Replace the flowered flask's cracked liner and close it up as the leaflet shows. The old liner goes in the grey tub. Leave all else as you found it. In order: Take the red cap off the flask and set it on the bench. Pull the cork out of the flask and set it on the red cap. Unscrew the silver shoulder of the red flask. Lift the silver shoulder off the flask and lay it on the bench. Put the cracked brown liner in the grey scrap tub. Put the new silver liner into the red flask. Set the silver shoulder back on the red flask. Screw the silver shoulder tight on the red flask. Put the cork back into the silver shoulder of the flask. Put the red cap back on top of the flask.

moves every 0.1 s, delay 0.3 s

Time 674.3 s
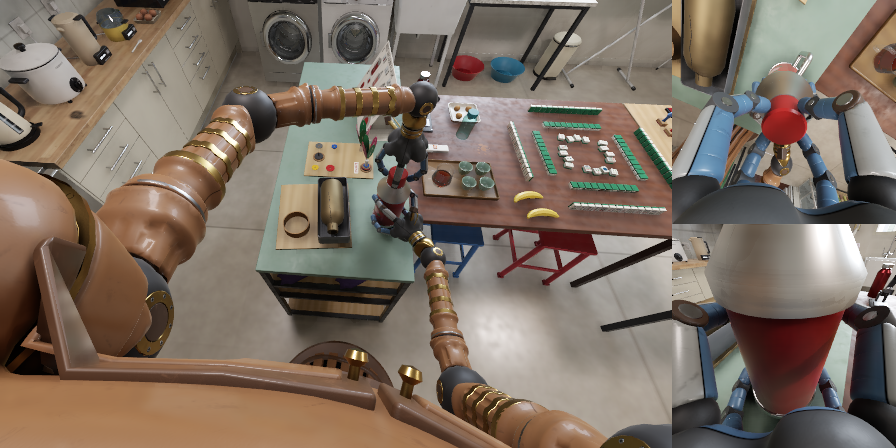C560 R549728405458515590569570520149t500414679i580505679m507582679r418495679e565678245 L549684404500600500532500595060t500540678i540500678m501461678r460500678e452598369 E516559

R500499499t500487500i520495499m495516500r484504500 L499482498t500512501i514500500m499487501r487500501
Rt500486500i520497499m496517500r483503500 L498473497501500499500t500517501i520500500m499482501r482500501
Rt500491500i513499499m498513500r487502500 L497469496t500517501i519500501m500482501r481500501
Ri506500500 L491471489504500497500i511500501e479487504
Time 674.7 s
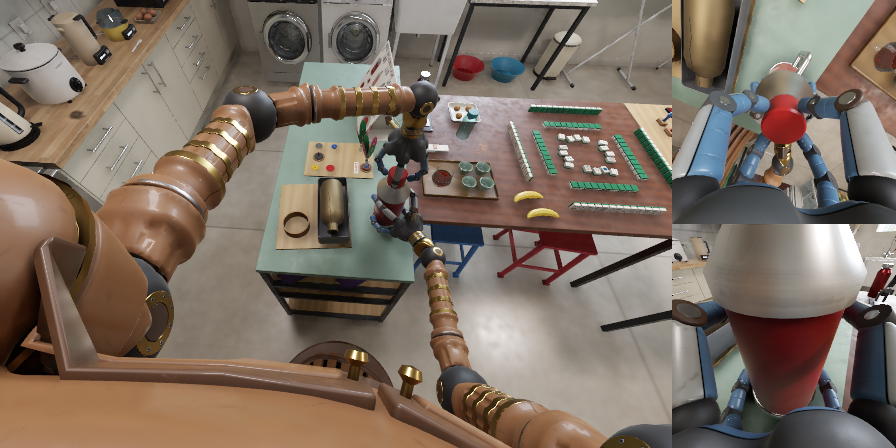C560 R549728405458516590569570520159t500408679i585503679m504587679r413496679e565678245 L549683404500600500533500594064t500542677i542500678m501458677r458500677e452598369 E516559

Rr498501500 L484475479508499494500
R503497492 L479478473510500492500t500502500m500497500
R507496481 L479481472510500491500
R511495473 L483486477508500493500
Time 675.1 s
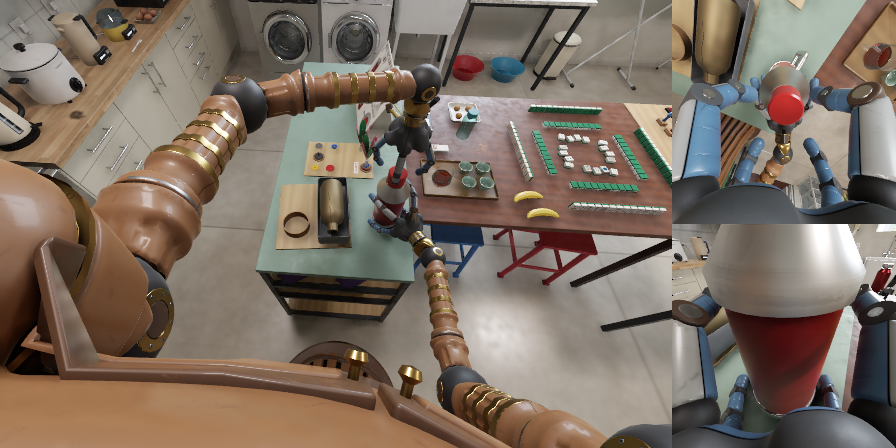C560 R549728405458515590569570520192t500394679i606500679m500606679r394500679e565678245 L548671402502600504533496594105t500563679i563500679m500438679r438500678e446592370 E516559

R514494469 L489491484505500496500
R516494468 L496495492502500498500
R516493467 L500499497
R516489467
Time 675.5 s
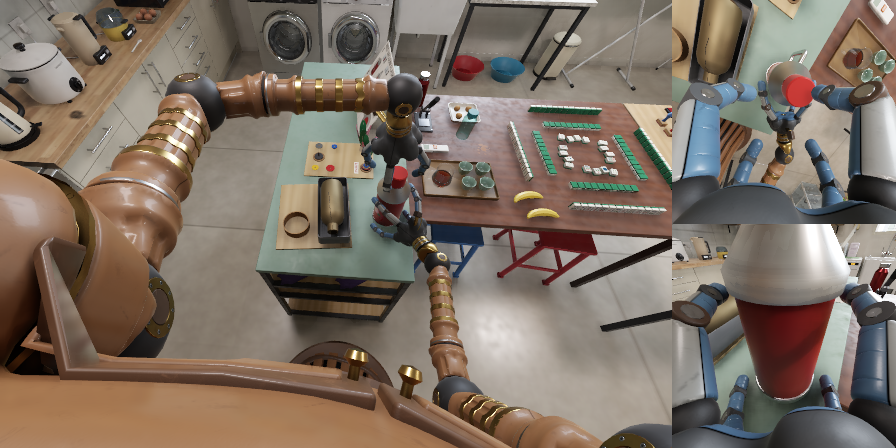C560 R552727399459516590569570520193t500394679i606500679m500606679r394500679e562679239 L540662392514597519531477593109t500564679i564500679m500436679r435500678e427592370 E516559

R516484466
R513484470
R509488478 L499498498
R505494489
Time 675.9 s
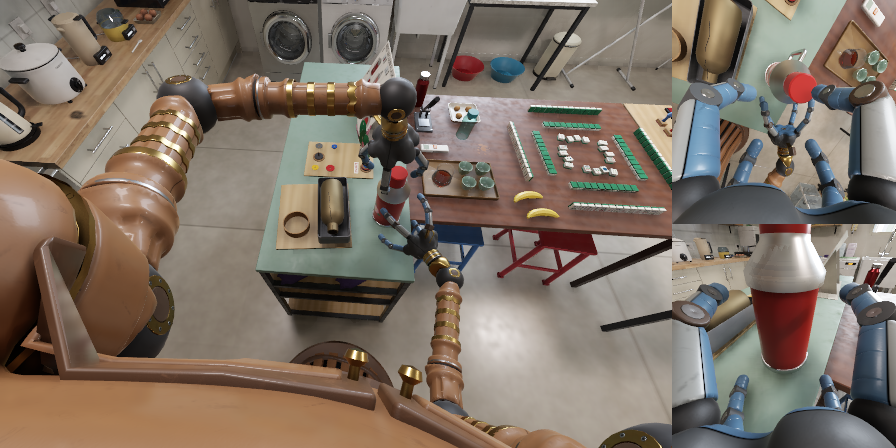C560 R559724384459516590569570519193t500394679i606500679m500606679r394500679e553680228 L539661391516596521530475592109t500564679i564500679m500435679r435500678e424593369 E516559

R502498496
hold
hold
hold
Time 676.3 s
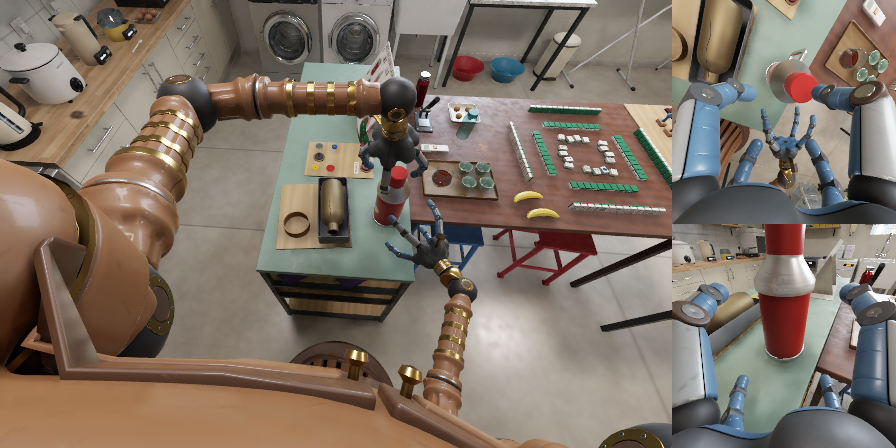C560 R563719375459516590569570519192t500394679i606500679m500606679r394500679e548679222 L539661391516597521530475592109t500564679i564500679m500435679r435500678e424592370 E516559

hold
hold
hold
hold
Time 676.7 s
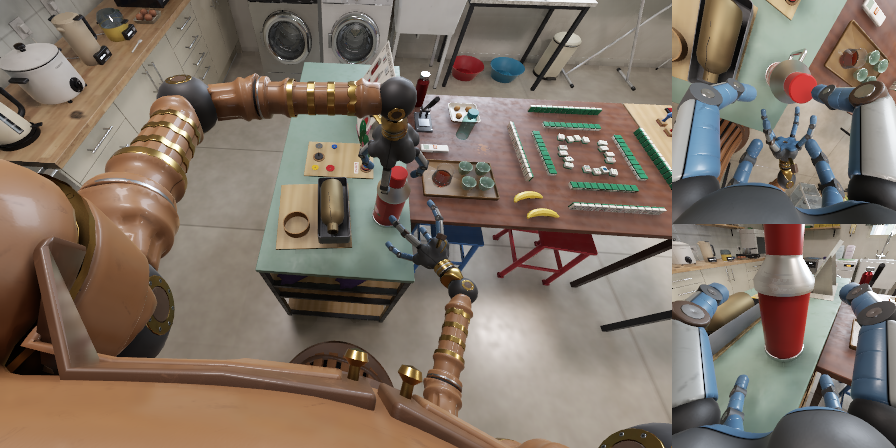C560 R563719375459516590569570520192t500394679i606500679m500606679r394500679e548679222 L539661391516597520530475592109t500564679i564500679m500435679r435500678e424592369 E516559

hold
hold
hold
hold
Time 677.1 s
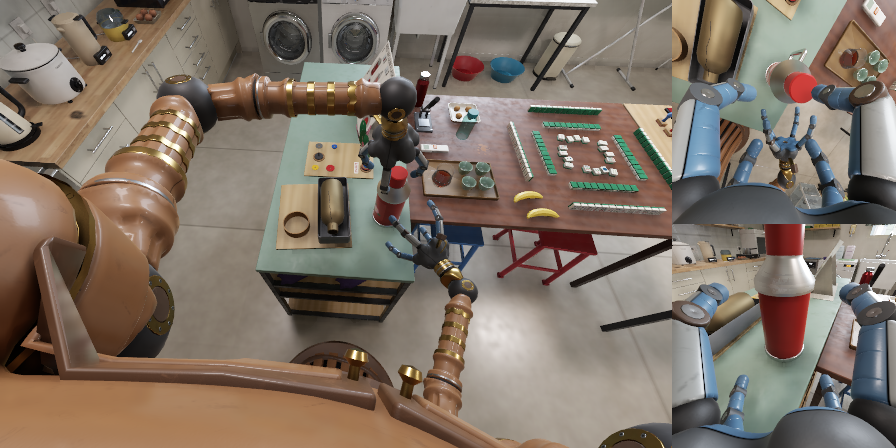C560 R563719375459516590569570520192t500394679i606500679m500606679r394500679e548679222 L539661391516597521530475592109t500564679i564500679m500435679r435500678e424592369 E516559

R500499499
hold
hold
hold
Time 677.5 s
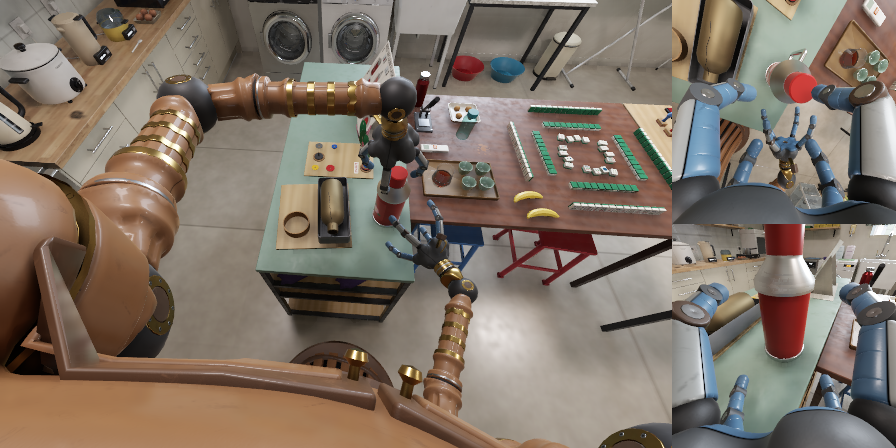C560 R563719375458516590569570520192t500394679i606500679m500606679r394500679e548679222 L539661391516597521530475592109t500564679i564500679m500435679r435500678e424592369 E516559

done
